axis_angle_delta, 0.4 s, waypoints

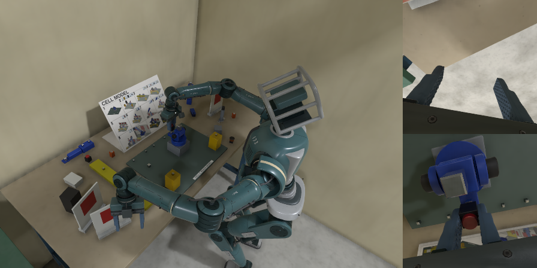R 569 -33 146, 0 0 -100, 25 97 0, 23. L 448 543 146, -15 25 -96, -85 -52 0, 75. Base. Camera 100 920 1029, 22 -72 -65, -93 -37 9

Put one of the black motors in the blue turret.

right position: -0.1 0.0 -0.5; gripper: 1.9
left position: 0.0 0.0 0.1
